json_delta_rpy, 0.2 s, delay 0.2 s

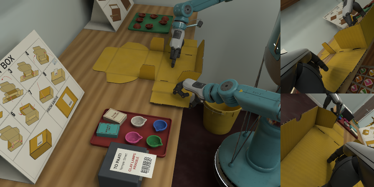R 517 -37 17, 0 0 -100, 17 99 0, 49, tips 15 4 125, 15 92 126, 6 44 73. L 459 237 20, 37 -20 -91, -80 42 -42, 41, tips 15 -8 125, 15 -85 125, 6 -44 74. Base. Camera 443 1048 700, 17 -75 -64, -98 -22 0

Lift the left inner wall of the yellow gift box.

{"right": {"grip": 0.55}, "left": {"position": {"x": 2.0, "y": -11.7, "z": 30.1}, "rotation": {"roll": 0.0, "pitch": -0.1, "yaw": -0.5}, "grip": 0.41}}
